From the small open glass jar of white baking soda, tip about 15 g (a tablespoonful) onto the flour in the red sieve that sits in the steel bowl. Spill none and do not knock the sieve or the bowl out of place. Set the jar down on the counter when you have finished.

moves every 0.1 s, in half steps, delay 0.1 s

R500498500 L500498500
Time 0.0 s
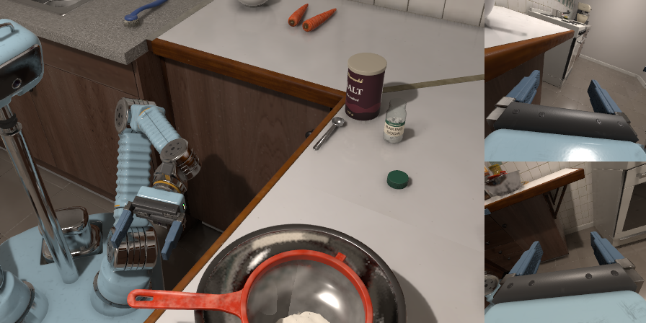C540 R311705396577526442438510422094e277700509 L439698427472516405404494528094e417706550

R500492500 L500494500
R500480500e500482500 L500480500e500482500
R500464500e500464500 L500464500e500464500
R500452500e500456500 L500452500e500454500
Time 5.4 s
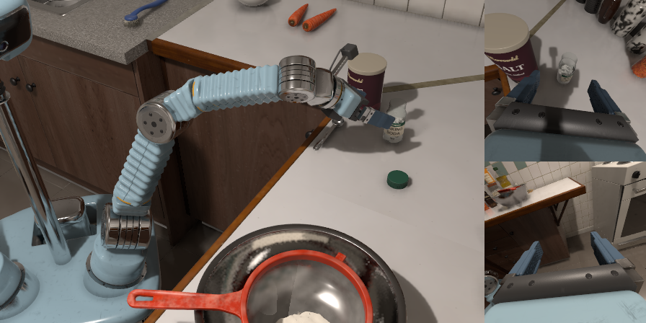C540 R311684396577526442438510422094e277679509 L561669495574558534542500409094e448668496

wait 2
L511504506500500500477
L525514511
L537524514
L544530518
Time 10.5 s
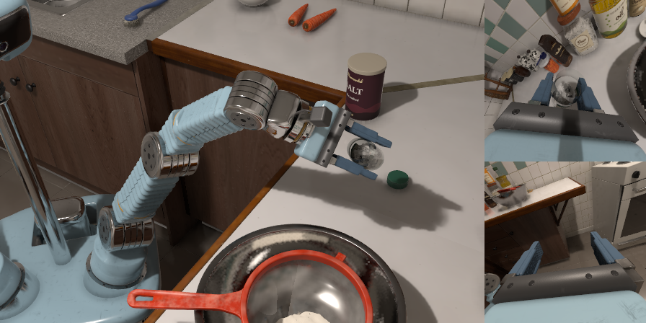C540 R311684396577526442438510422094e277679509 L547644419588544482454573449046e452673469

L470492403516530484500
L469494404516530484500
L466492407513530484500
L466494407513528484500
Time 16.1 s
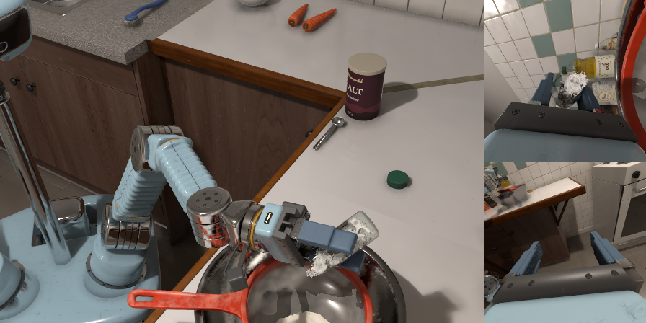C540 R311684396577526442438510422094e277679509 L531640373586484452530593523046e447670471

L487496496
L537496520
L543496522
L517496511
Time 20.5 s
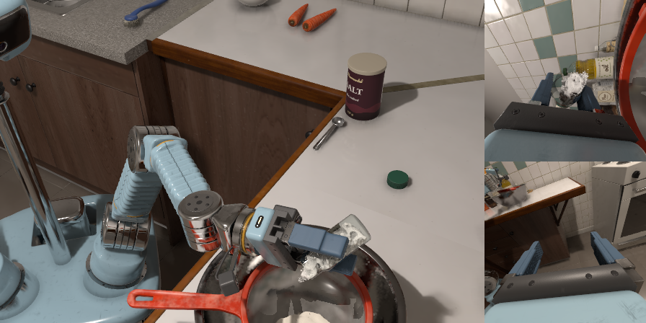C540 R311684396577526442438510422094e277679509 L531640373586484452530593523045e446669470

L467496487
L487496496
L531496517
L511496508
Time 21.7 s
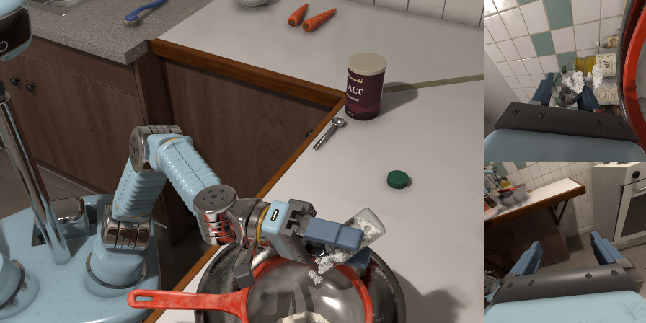C540 R311684396577526442438510422094e277679509 L533640374586484452530593523045e446670471

L499496501
hold
hold
hold
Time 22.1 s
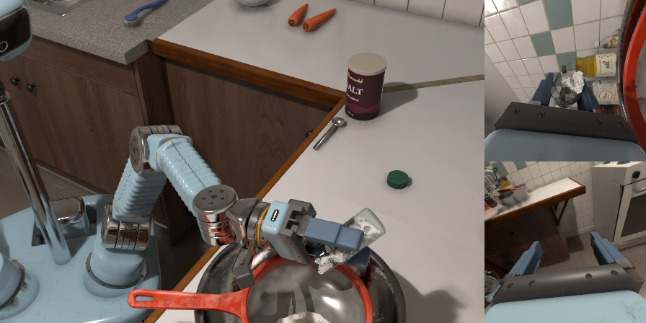C540 R311684396577526442438510422094e277679509 L533640374586484452530593523046e446670471

L503502503496500507500
L504508504493500516500
L506514503489500523500
L506518500486500528500
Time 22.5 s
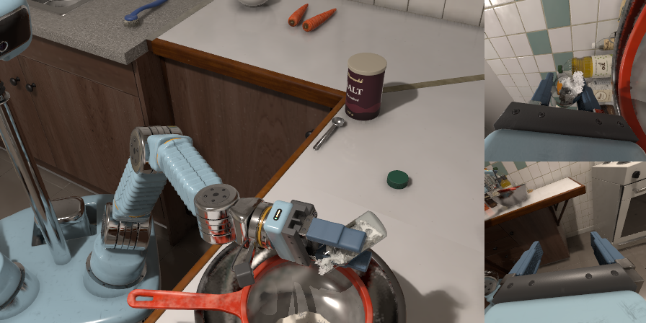C540 R311684396577526442438510422094e277679509 L534642374587490452521596518046e447670470

L506516497485500533500
L504506496485500533500
L503498494485498530500
L501494493485500530500
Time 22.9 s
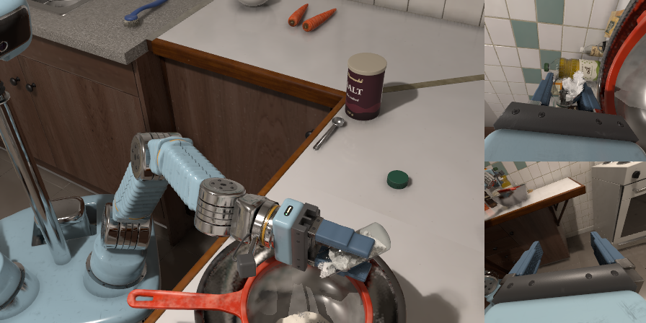C540 R311684396577526442438510422094e277679509 L535645373588506453497600506046e448672465

L499492493485500530500
L499490496483500531500
L490490501485500530500
L483490511485500530500
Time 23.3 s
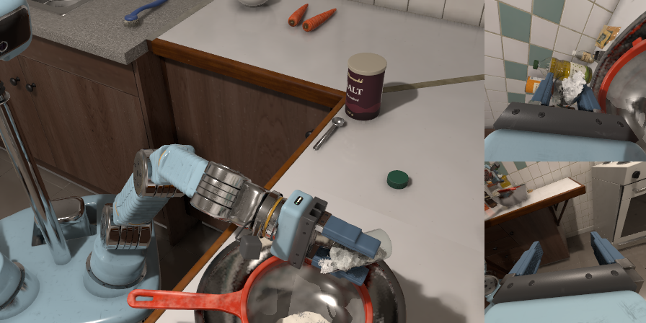C540 R311684396577526442438510422094e277679509 L535644371585520452474596494045e449676457

L479490516487500524500
L482492516493500518500
L489494511496500510500
hold
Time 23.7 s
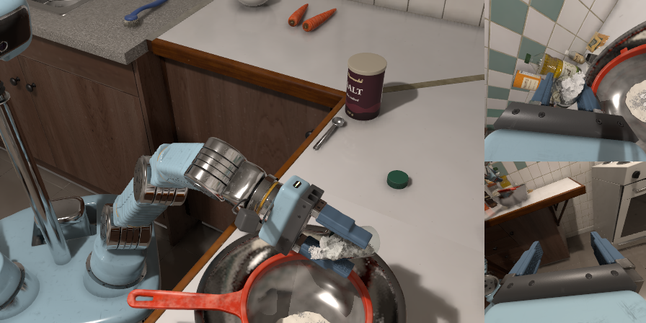C540 R311684396577526442438510422094e277679509 L531643374582528450461591488045e449677455

hold
hold
L499496501
L500496500501500499500
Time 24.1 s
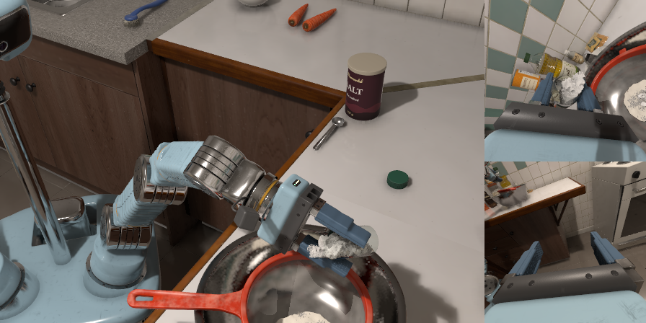C540 R311684396577526442438510422094e277679509 L531643374582528450461591488046e449677455

L508498494504500493500
L516500487507500484500
L521500484511500475500
L521500484514500469500
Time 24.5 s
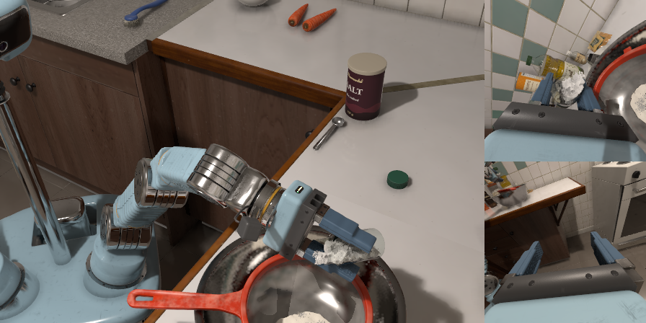C540 R311684396577526442438510422094e277679509 L534644371584522451471595493046e450677454

L514500494514500469500
L504502501514500469500
L500502506515500467500
L500502503517500469500
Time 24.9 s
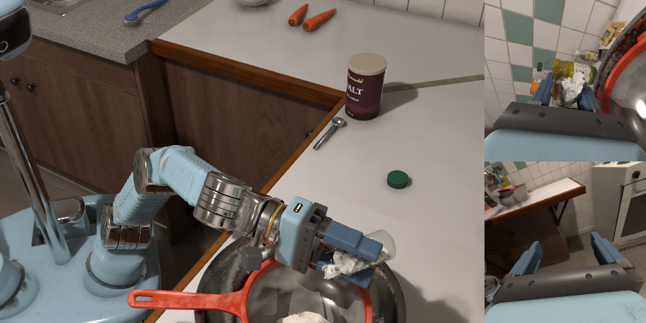C540 R311684396577526442438510422094e277679509 L536645370588507453494600504045e448674461

L497494503515500470500
L497488503514500469500
L496480501514502469500
L496476501515500470500
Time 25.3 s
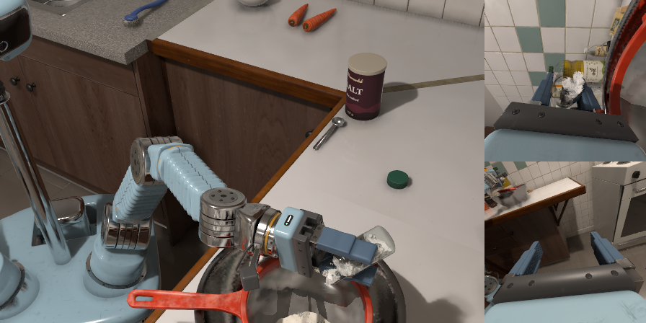C540 R311684396577526442438510422094e277679509 L536644370588492453517597516045e447672465

L493478501513500476500
L489482497507500482500
L466490486504500490500
L450494479
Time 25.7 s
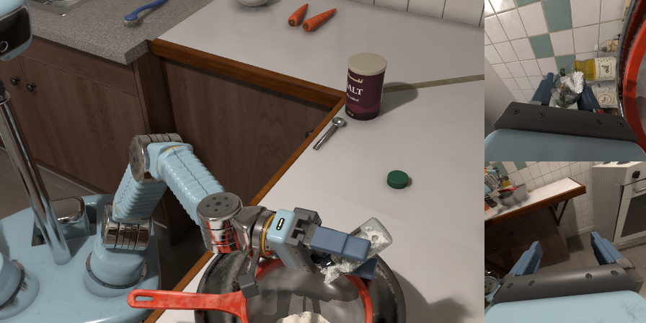C540 R311684396577526442438510422094e277679509 L533641369586484452530593523045e446671466

L489494497
L538496521
L541498524
hold
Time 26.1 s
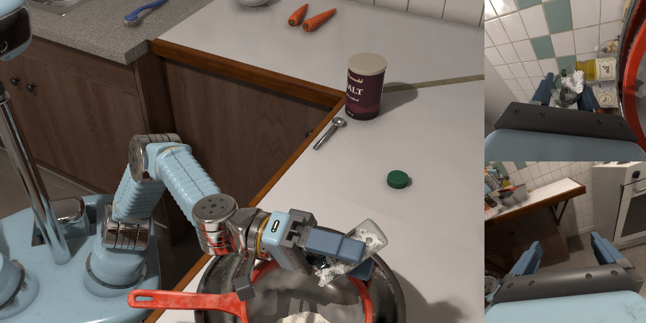C540 R311684396577526442438510422094e277679509 L535641370586484452530593523045e447671466

hold
hold
hold
hold
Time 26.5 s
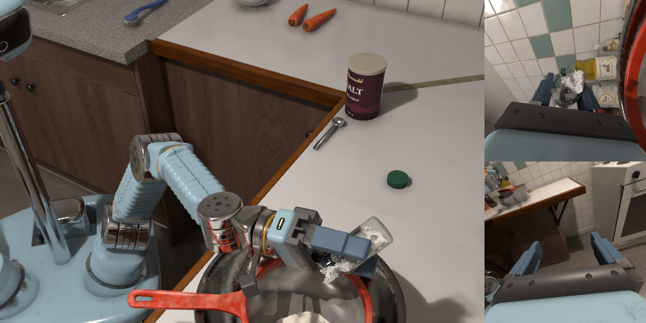C540 R311684396577526442438510422094e277679509 L535641370586484452530593523046e447671466

L499494501500500497500
L493494499501500496500
L469494486
L452494480
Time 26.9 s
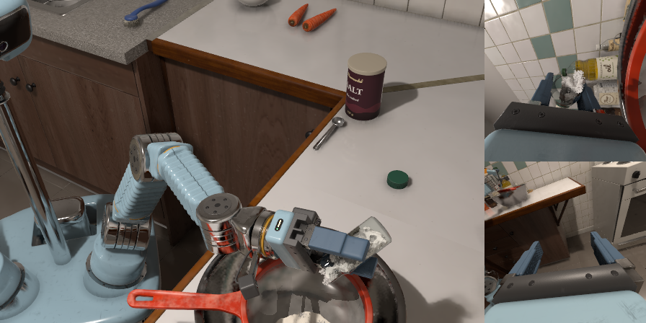C540 R311684396577526442438510422094e277679509 L533640369586483452532592524046e446671466

L487496496
L531496517
L510496507
L467496487
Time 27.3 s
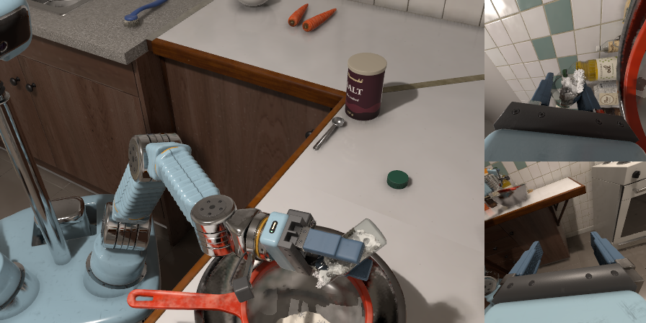C540 R311684396577526442438510422094e277679509 L533640369586483452532592524045e446671466

L487496496
L537496520
L541496524
hold
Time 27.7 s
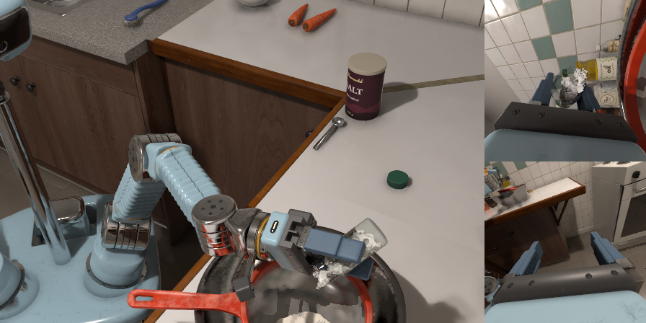C540 R311684396577526442438510422094e277679509 L535640370586483452532592524045e447671466

L500496503
hold
hold
hold
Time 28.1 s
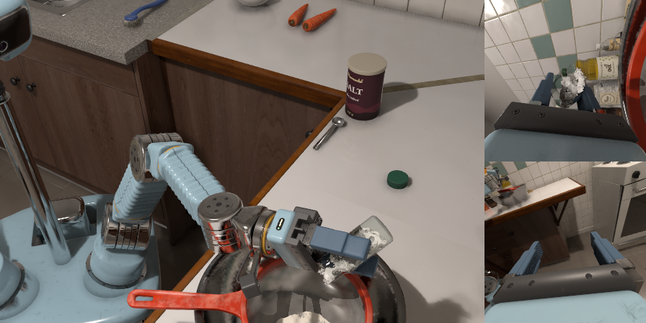C540 R311684396577526442438510422094e277679509 L535640370586483452532592524046e447671466

hold
L499494501500500497500
L493494499501500496500
L467494487
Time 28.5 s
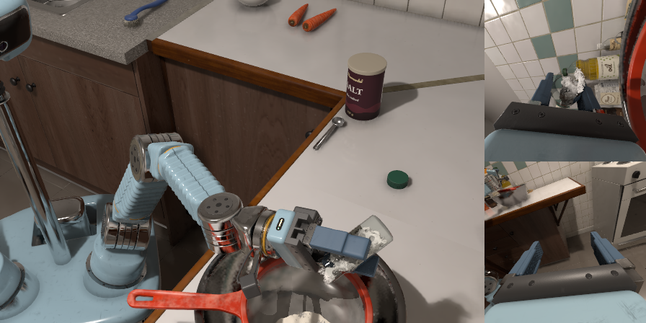C540 R311684396577526442438510422094e277679509 L535640370586482452533591524046e447671466

L450494479
L487496496
L533496518
L511496508
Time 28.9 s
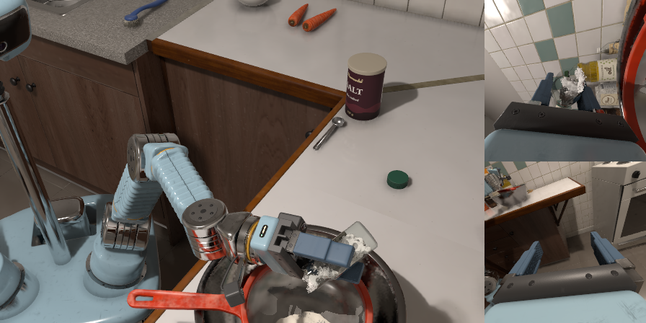C540 R311684396577526442438510422094e277679509 L533640369586482452533591524045e446671466

L467496487
L487496496
L537496520
L543496522
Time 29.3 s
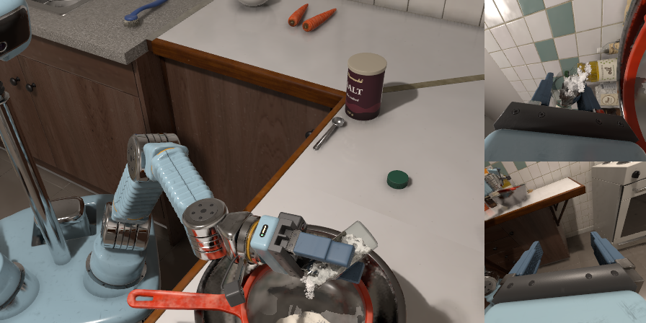C540 R311684396577526442438510422094e277679509 L533640369586482452533591524045e447671466

hold
L499496504
hold
hold
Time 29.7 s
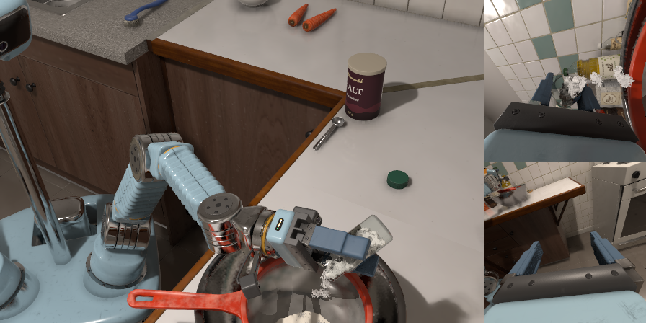C540 R311684396577526442438510422094e277679509 L535640370586482452533591524045e447671466

hold
hold
hold
hold
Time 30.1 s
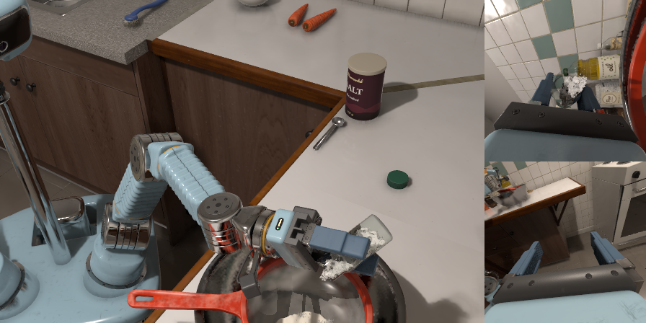C540 R311684396577526442438510422094e277679509 L535640370586482452533591524046e447671466

hold
L501502501496500507500
L504510504492498517500
L506516506489498525500
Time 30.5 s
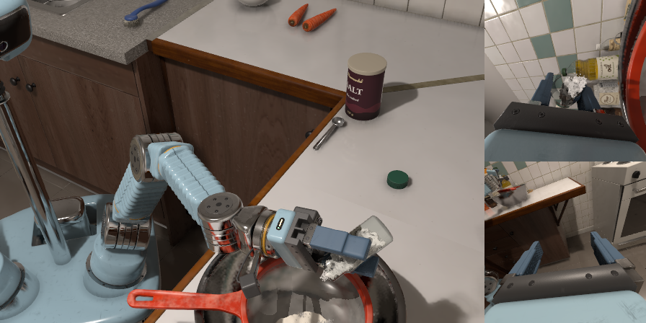C540 R311684396577526442438510422094e277679509 L535641370587485453528594522046e447671466

L506518506485500530500
L504516501483500531500
L501510501485500533500
L500502500483500534500
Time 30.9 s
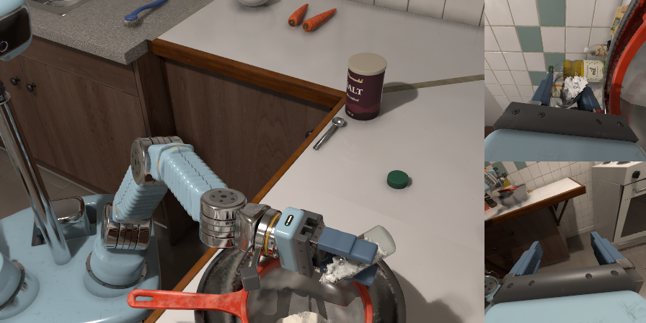C540 R311684396577526442438510422094e277679509 L536645371589500454505599510046e448672463

L499494501485500533500
L497490500485500533500
L496488501483500531500
L487490510483500531500
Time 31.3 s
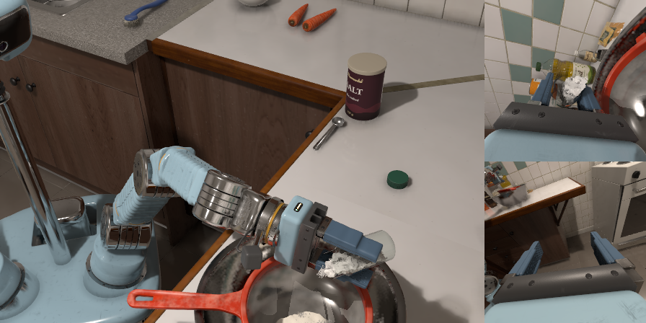C540 R311684396577526442438510422094e277679509 L536644370587516453481598498045e450676456

L479490518483500531500
L476490521487500524500
L480494517492500517500
L489496511496500510500
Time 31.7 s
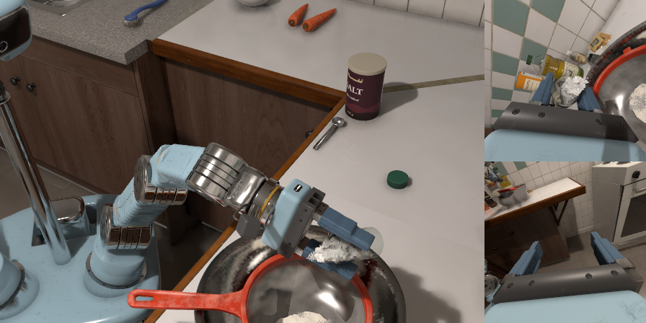C540 R311684396577526442438510422094e277679509 L532643374582527450463592488045e449676456

L494496506
hold
L500496503500500500500
hold
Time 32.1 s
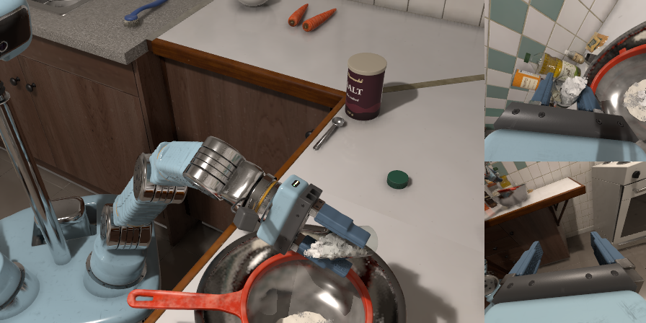C540 R311684396577526442438510422094e277679509 L531643374582528450461591488046e449676456

L499496501
L499496504
L499496516497494506500
L497496531493488513500
